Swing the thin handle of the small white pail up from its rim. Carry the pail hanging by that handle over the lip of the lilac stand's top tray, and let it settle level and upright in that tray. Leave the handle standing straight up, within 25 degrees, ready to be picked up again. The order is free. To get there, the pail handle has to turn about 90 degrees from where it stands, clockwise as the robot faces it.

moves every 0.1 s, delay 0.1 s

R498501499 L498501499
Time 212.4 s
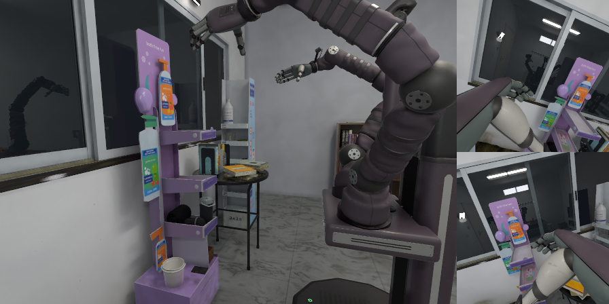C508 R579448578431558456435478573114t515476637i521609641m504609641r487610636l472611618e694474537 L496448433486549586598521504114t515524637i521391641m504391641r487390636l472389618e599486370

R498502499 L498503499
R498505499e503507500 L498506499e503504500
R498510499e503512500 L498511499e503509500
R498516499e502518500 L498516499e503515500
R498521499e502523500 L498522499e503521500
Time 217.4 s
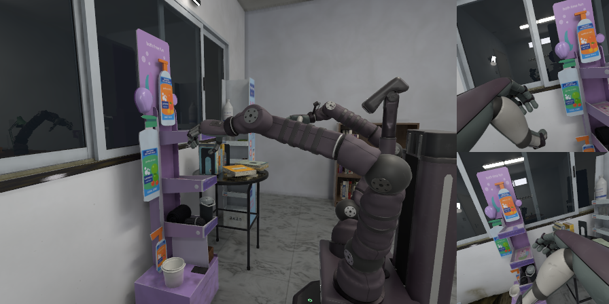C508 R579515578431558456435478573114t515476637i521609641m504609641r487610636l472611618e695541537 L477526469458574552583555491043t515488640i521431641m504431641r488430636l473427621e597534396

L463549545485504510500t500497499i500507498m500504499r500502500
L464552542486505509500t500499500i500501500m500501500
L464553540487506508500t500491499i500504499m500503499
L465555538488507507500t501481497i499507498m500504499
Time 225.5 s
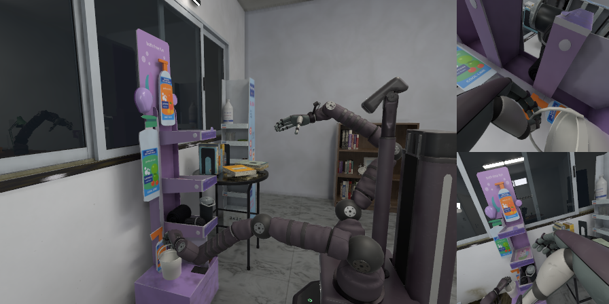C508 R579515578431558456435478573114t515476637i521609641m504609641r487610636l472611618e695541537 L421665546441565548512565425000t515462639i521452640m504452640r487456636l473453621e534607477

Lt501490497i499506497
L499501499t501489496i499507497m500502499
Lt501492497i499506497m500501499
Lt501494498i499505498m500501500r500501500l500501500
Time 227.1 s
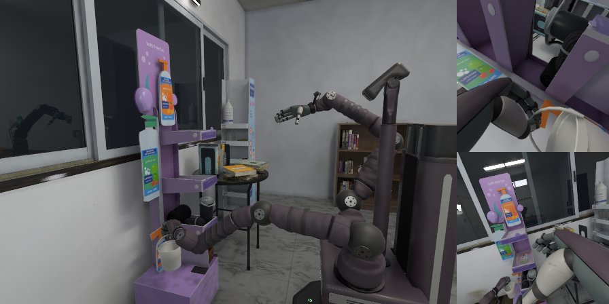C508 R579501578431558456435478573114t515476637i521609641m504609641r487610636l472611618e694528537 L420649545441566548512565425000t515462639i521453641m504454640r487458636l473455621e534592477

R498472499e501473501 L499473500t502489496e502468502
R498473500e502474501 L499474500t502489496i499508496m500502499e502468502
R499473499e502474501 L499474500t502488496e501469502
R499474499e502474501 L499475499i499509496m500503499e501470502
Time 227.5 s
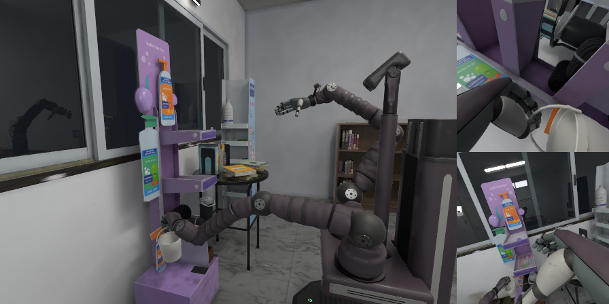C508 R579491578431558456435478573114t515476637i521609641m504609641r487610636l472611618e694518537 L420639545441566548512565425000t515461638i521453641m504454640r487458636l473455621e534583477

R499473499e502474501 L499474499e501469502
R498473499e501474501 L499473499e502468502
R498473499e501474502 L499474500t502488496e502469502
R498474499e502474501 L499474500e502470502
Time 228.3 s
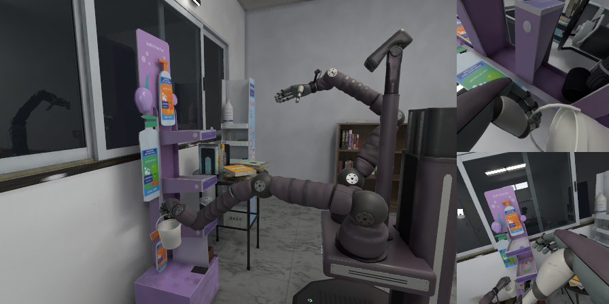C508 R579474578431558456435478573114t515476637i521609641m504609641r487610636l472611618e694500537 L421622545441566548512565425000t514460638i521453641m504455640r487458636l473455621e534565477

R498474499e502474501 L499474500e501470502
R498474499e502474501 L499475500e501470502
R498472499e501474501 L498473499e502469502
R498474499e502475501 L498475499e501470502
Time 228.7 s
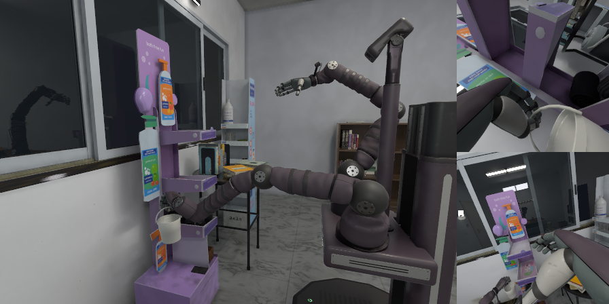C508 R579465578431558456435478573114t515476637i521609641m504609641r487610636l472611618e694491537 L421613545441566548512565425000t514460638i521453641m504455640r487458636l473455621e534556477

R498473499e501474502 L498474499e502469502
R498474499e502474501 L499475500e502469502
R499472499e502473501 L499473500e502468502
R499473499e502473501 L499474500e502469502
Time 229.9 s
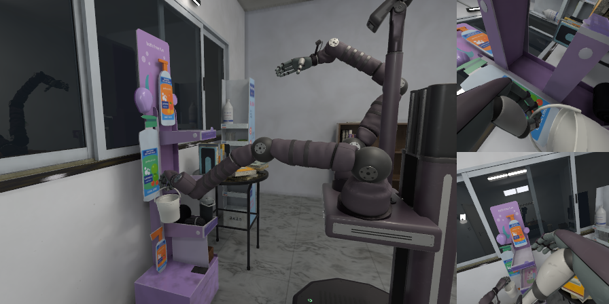C508 R579438578431558456435478573114t515476637i521609641m504609641r487610636l472611618e694464537 L421586545441566547512565425000t514460638i521453641m504455640r487458636l473455621e534529477

R498474499e502475501 L498475500e502470502
R498474499e502475501 L498475500e502470502
R498474499e502475501 L498475499e502469502
R498474499e502475501 L499475499e502469503
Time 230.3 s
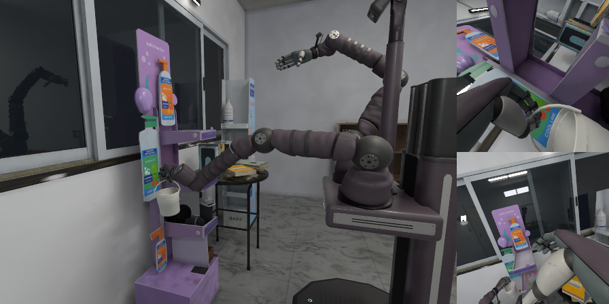C508 R579429578431558456435478573114t515476637i521609641m504609641r487610636l472611618e694456537 L421577545441566548512565425000t514460638i521453641m504455640r487458636l473455621e534520477

R499475499e502475501 L499475500e502470503
R498477499e503476501 L499478500e502472503
R498480499e505477500 L498481500e501475502
R498484499e505481501 L498485499e501479502
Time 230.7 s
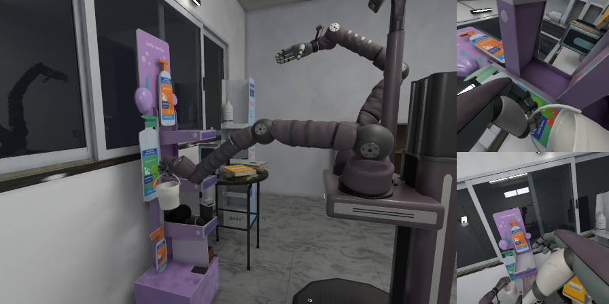C508 R579420578431558456435478573114t515476637i521609641m504609641r487610636l472611618e694447537 L421568545441566548512565425000t514460638i521453641m504455640r487458636l473455621e534512477

R498488499e504487501 L498490499e501484502
L498494500
hold
R498499499 L498499500
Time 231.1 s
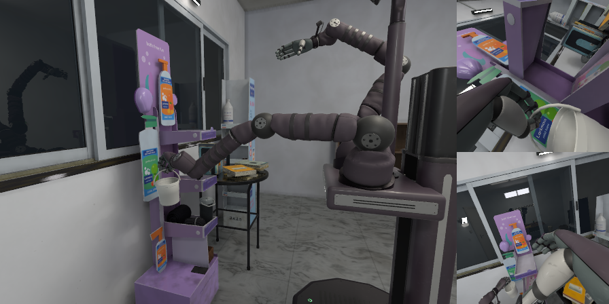C508 R579416578431558456435478573114t515476637i521609641m504609641r487610636l472611618e695441537 L421564545441566548512565425000t514460638i521453641m504455640r487458636l473455621e534507477

hold
hold
hold
hold
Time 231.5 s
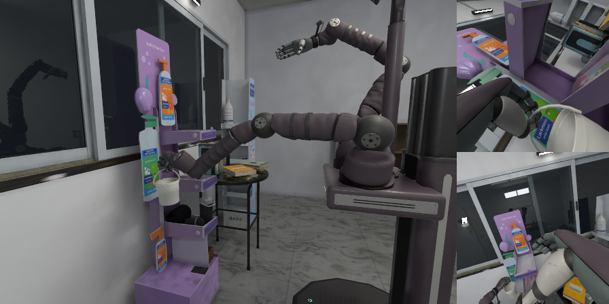C508 R579416578431558456435478573114t515476637i521609641m504609641r487610636l472611618e695441537 L421564545441566548512565425000t514460638i521453641m504455640r487458636l473455621e534507477

L500490499
L501479498
L502466498
L503459497500500500500
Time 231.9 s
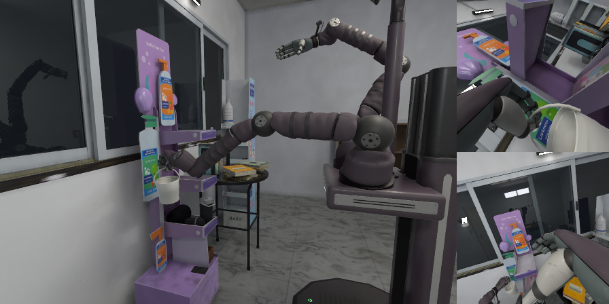C508 R579416578431558456435478573114t515476637i521609641m504609641r487610636l472611618e695441537 L421561544441565548512565425000t514460638i521453641m504455640r487458636l473455621e534504477

L503452497501500501500
L504446497
L505440496501500501500
L506434496500500501500e518450499
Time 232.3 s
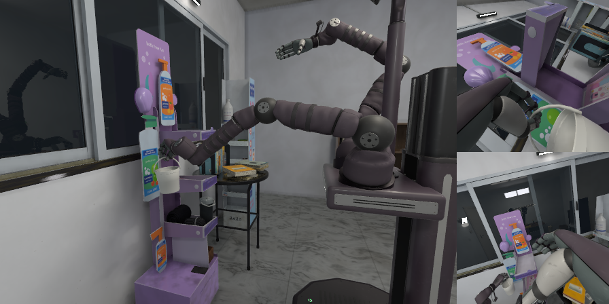C508 R579416578431558456435478573114t515476637i521609641m504609641r487610636l472611618e695441537 L422546544441564548511566425000t514460638i521453641m504455640r487458636l473455621e536491477

L506430496500500501500e520451498
L507428496500500501500e521452496
L506427496501500501500e520456493
L506427495e520459491
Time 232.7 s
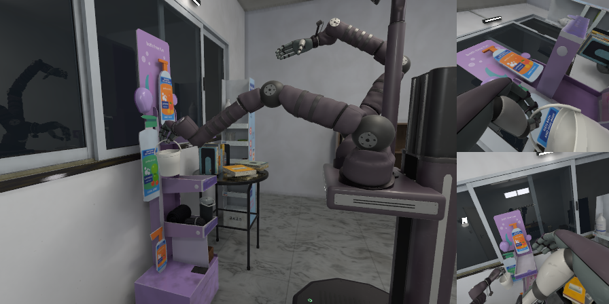C508 R579416578431558456435478573114t515476637i521609641m504609641r487610636l472611618e695441537 L425524543440563548510566426000t514460638i521453641m504455640r487458636l473455621e542476476

L507427497501500501500
L507428499
L509429503500500502500
L510431509501501502500
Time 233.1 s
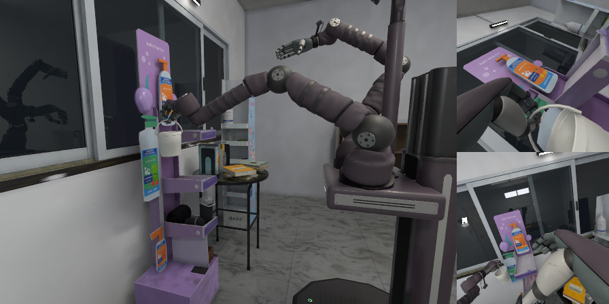C508 R579416578431558456435478573114t515476637i521609641m504609641r487610636l472611618e695441537 L427500542439562549509567426000t514460638i521453641m504455640r487458636l473455621e547464472

L512437518501501502500
L514443527501500502500
L516452537502500502500e516492514
L517460545502500503500
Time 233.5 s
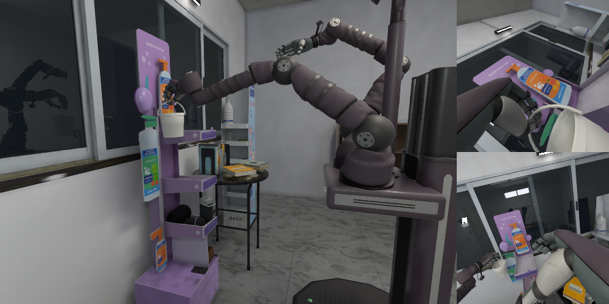C508 R579416578431558456435478573114t515476637i521609641m504609641r487610636l472611618e695441537 L431478547438561549507567427000t514460638i521453641m504455640r487458636l473455621e552458470

L519471554
L520479561502500503500
L520488565
L520495567502500502500
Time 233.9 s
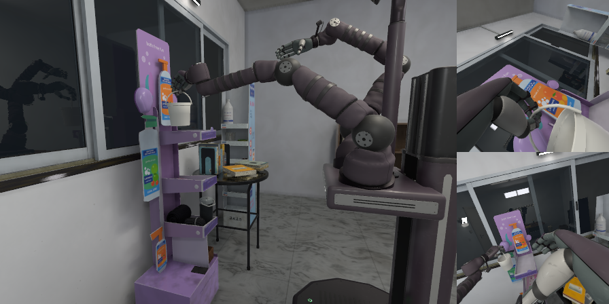C508 R579416578431558456435478573114t515476637i521609641m504609641r487610636l472611618e695441537 L438466563436558550506569428000t514460638i521453641m504455640r487458636l473455621e555459477

L518505562502500502500
L516512555502500502500
L513518546
L510522538
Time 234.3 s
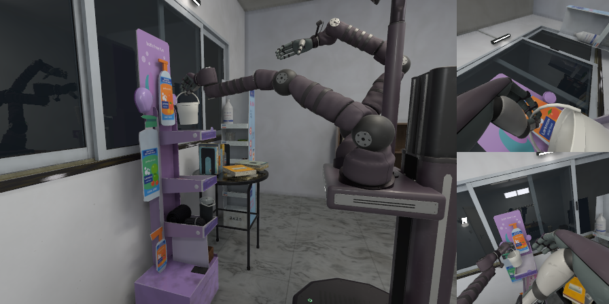C508 R579416578431558456435478573114t515476637i521609641m504609641r487610636l472611618e695441537 L444466584435556551504570429000t514460638i521453641m504455640r487458636l473455621e555468486

L507526529501500501500
L504529520
L502529511
L500529505
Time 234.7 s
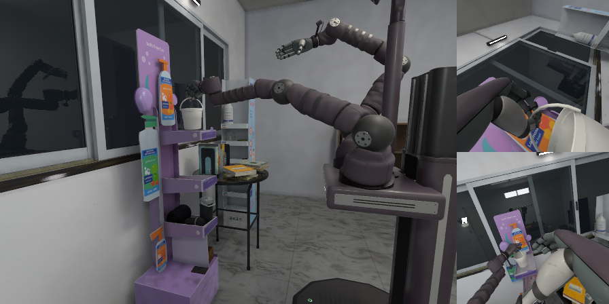C508 R579416578431558456435478573114t515476637i521609641m504609641r487610636l472611618e695441537 L448473595434555552503571430000t514460638i521453641m504455640r487458636l473455621e555475492

L499525501t502493497i499506497m501501499r500497500l500497500
L498521500t501502500i500499499m500496500r500492500l500494500
L498515499t501520501i500488499m500484500r500477501l500482501e508504509
L498510499t500532501i501474500m500470502r498467500l499469500e506503507
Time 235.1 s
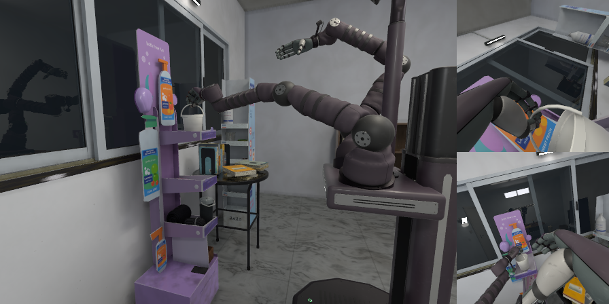C508 R579416578431558456435478573114t515476637i521609641m504609641r487610636l472611618e695441537 L448482597434554552503571430000t515461638i521452640m504454640r487455636l473453621e557476494

Lt500531501i500477501m500476501r500473500l500473500
Li500479501m500484500
Lm500492499r501494499l500491499
hold
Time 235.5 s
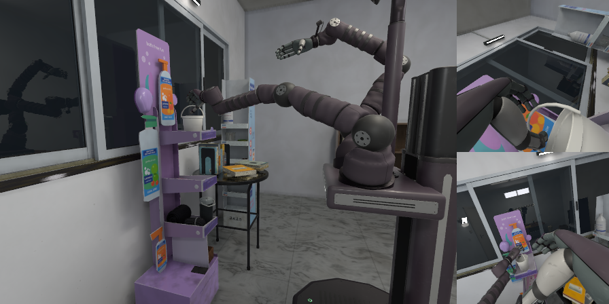C508 R579416578431558456435478573114t515476637i521609641m504609641r487610636l472611618e695441537 L448484597434554552503571430053t515494640i521427641m504426641r487423636l472422621e558477496

hold
Ll500499500
hold
hold
L498501499
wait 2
L501498496
L505495493
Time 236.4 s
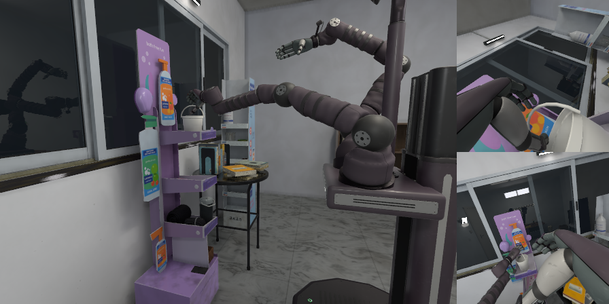C508 R579416578431558456435478573114t515476637i521609641m504609641r487610636l472611618e695441537 L448484597434554552503571430060t515496640i521421641m504421640r487420636l472417621e558477496

L510491490
L513489488t500506500i500494500m500494500r500494500l500494500
L518485484t500518500i500483500m500482500r500482500l500482500
L522481480t500526498i500472499m500471500r501475502l500478500
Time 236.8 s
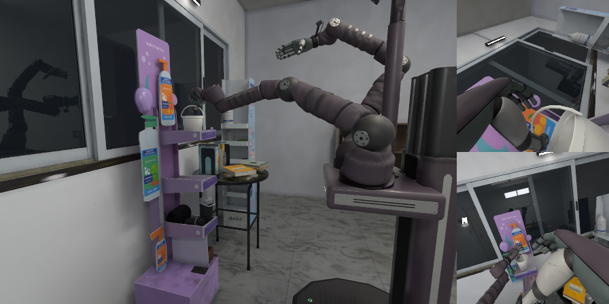C508 R579416578431558456435478573114t515476637i521609641m504609641r487610636l472611618e695441537 L451481594434554552503571430062t515497640i521419641m504420640r487419636l472416621e562471495

L528477476t500522497i500478499r500477500l500482499
L531475473i500487500r500486499
L530476474t500505499i500496500r500494499l500497499
L526479477l500497498
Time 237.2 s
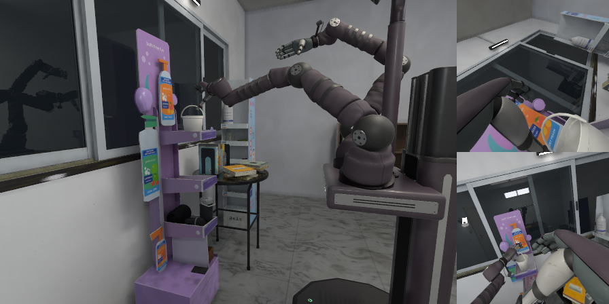C508 R579416578431558456435478573114t515476637i521609641m504609641r487610636l472611618e695441537 L460474587434554552503571430114t515523637i521392640m504391640r487392636l472392620e572457491

L519485483
L513489488e519485493
L507494493
hold
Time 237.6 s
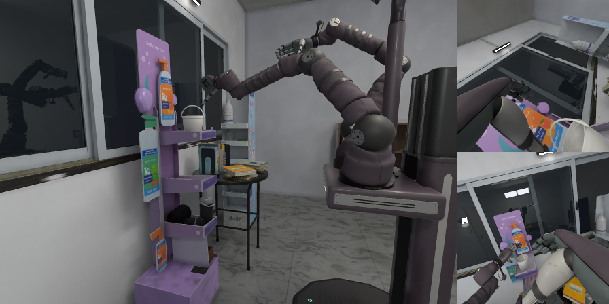C508 R579416578431558456435478573114t515476637i521609641m504609641r487610636l472611618e695441537 L468468581434554552503571430114t515525637i522391641m504391640r488390636l472393620e580447486

hold
hold
hold
hold
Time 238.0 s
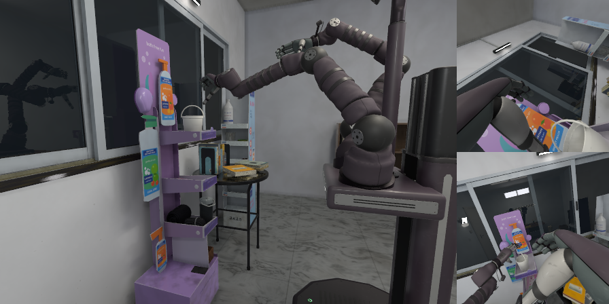C508 R579416578431558456435478573114t515476637i521609641m504609641r487610636l472611618e695441537 L469467580434554552503571430114t515525637i522391641m504391640r488390636l472393620e581446486

hold
hold
hold
hold
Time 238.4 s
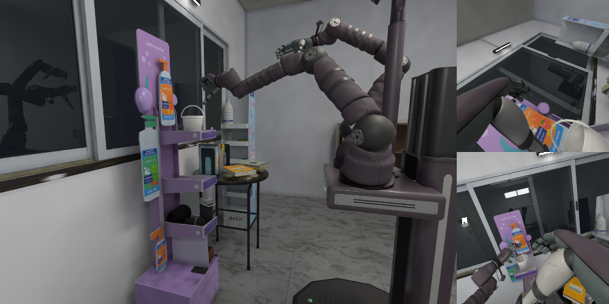C508 R579416578431558456435478573114t515476637i521609641m504609641r487610636l472611618e695441537 L469467580434554552503571430114t515525637i522391641m504391640r488390636l472393620e581446486

hold
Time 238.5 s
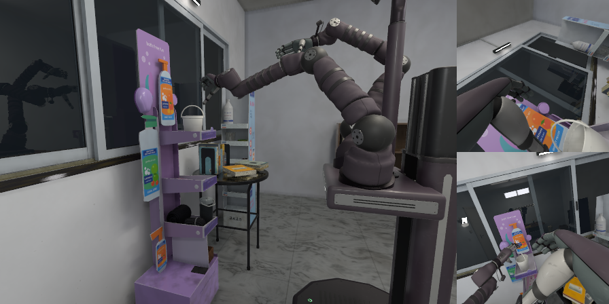C508 R579416578431558456435478573114t515476637i521609641m504609641r487610636l472611618e695441537 L469467580434554552503571430114t515525637i522391641m504391640r488390636l472393620e581446486

hold
hold
hold
hold
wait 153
done
